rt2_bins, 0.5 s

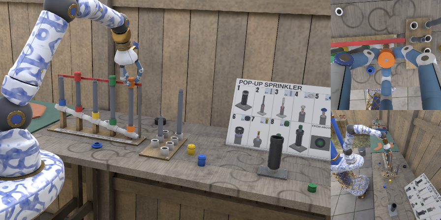R 623 -31 265, 36 3 -93, -40 -90 -18, 24, tips 0 -20 146, 19 10 146, -16 10 145. Base. Camera -616 -843 581, 85 44 -28, 47 -88 3

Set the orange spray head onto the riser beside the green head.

0 128 128 131 128 128 128 203 128 105 140 155 145 147 102 143 146 128 128 128
